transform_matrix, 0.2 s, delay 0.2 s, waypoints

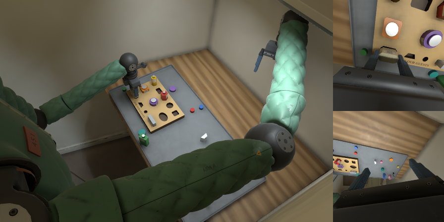R 974 -126 367, -24 -13 -96, 35 -93 3, 110. L 604 367 70, 0 0 -100, -13 -99 0, 51. Camera 233 -410 1085, 34 46 -82, 79 -61 -1
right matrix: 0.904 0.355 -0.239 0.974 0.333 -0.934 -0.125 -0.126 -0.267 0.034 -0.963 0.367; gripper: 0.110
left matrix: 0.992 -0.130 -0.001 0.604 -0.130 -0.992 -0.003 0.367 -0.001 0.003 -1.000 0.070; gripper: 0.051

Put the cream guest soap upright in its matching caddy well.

right matrix: 0.904 0.355 -0.239 0.974 0.333 -0.934 -0.126 -0.127 -0.268 0.034 -0.963 0.367
left matrix: 0.992 -0.130 -0.001 0.604 -0.130 -0.991 -0.003 0.367 0.000 0.003 -1.000 0.061; gripper: 0.041
